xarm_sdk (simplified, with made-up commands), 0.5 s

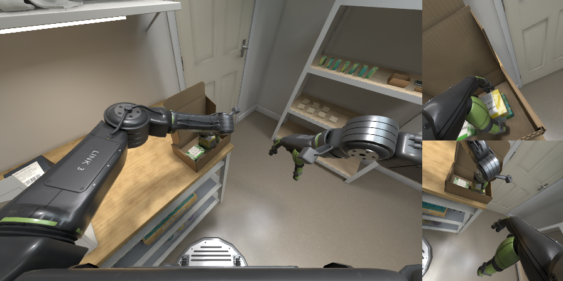R 352 -238 1035, -8 -3 -100, 94 34 -8, 91, tips 15 -6 124, 24 100 126, 6 99 125, -10 40 66, -21 40 59. L 595 1 908, 20 -9 -98, -65 -76 -6, 79, tips 14 0 125, 24 -94 126, 6 -94 126, -10 -39 64, -21 -38 57. Base. Head 0 48. Camera 102 -3 1423, 67 0 -74, 0 -100 0
right.set_servo_cartesian([351.9, -238.5, 1034.7, -175.3, 0.3, 109.9])
right.set_gripper_position(806)
right.move_thumb(15.1, -6.4, 124.4)
right.move_index(23.5, 99.8, 125.6)
right.move_middle(6.0, 99.5, 125.0)
right.move_ring(-10.2, 40.1, 66.3)
right.move_little(-21.2, 39.5, 59.2)
left.set_servo_cartesian([594.9, 1.3, 908.0, -176.5, -12.3, -41.3])
left.set_gripper_position(702)
left.move_thumb(14.5, 0.4, 124.6)
left.move_index(23.9, -93.7, 125.7)
left.move_middle(6.0, -94.1, 125.5)
left.move_ring(-10.0, -39.3, 63.6)
left.move_little(-21.3, -38.2, 57.4)
base.move(0.0, 0.0, 0.0)
head.move(-0.1, 47.9)

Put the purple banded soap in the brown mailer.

right.set_servo_cartesian([352.1, -238.5, 1034.6, -175.3, 0.4, 109.9])
right.set_gripper_position(802)
right.move_thumb(15.1, -6.3, 124.5)
right.move_index(23.4, 99.5, 125.1)
right.move_middle(5.9, 99.7, 125.0)
right.move_ring(-10.3, 39.9, 66.1)
right.move_little(-20.9, 39.6, 59.3)
left.set_servo_cartesian([595.0, 1.2, 941.9, -176.5, -12.3, -41.4])
left.set_gripper_position(705)
left.move_thumb(14.6, 0.2, 124.6)
left.move_index(23.8, -93.8, 125.7)
left.move_middle(5.9, -94.3, 125.5)
left.move_ring(-10.0, -40.4, 66.1)
left.move_little(-21.5, -39.3, 59.5)
base.move(0.1, 0.0, 0.0)
